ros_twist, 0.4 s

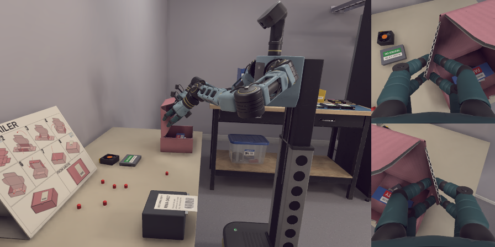R 561 -140 165, 66 31 -69, 42 -91 0, 0, tips 18 -9 129, 19 5 130, -19 13 130, -19 -1 128. L 551 126 164, 67 -26 -70, -36 -93 0, 0, tips 19 7 130, 19 -7 130, -19 -15 129, -19 -1 127. Base. Camera 402 1289 464, 5 -97 -25, -100 -6 3

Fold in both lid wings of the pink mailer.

right_twist: {linear: {x: -0.065, y: 0.046, z: -0.043}, angular: {x: 0.04, y: -0.76, z: -0.12}}
right_gripper: {position: 0.000}
right_thumb: {thumb_x: 0.000, thumb_y: -0.008, thumb_z: 0.005}
right_index: {index_x: 0.000, index_y: 0.000, index_z: 0.000}
right_middle: {middle_x: 0.000, middle_y: 0.000, middle_z: 0.000}
right_ring: {ring_x: 0.000, ring_y: 0.002, ring_z: -0.001}
left_twist: {linear: {x: -0.064, y: -0.054, z: -0.043}, angular: {x: 0.00, y: -0.78, z: 0.10}}
left_gripper: {position: 0.000}
left_thumb: {thumb_x: 0.000, thumb_y: 0.006, thumb_z: 0.005}
left_index: {index_x: 0.000, index_y: 0.004, index_z: -0.002}
left_middle: {middle_x: 0.000, middle_y: 0.000, middle_z: 0.000}
left_ring: {ring_x: 0.000, ring_y: -0.004, ring_z: -0.004}
cmd_vel: {linear: {x: 0.000, y: 0.000}, angular: {z: 0.000}}
